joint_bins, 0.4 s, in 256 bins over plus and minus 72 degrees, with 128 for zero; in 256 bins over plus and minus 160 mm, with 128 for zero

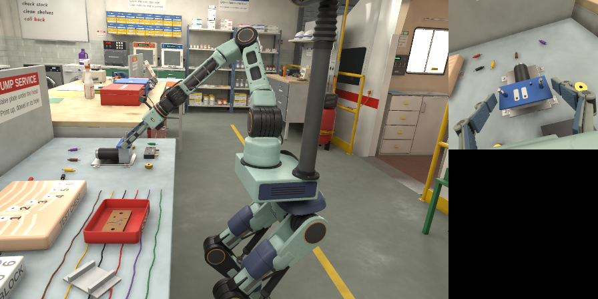R joints 96 40 67 127 -128 7 -97, 522 -258 82, 73 -5 -68, -7 -100 0, 126. Torso joints 224. Base. Camera 397 1007 455, -21 -93 -31, -98 21 5

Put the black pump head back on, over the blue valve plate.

128 122 127 128 131 124 129 233 128 128 128 128
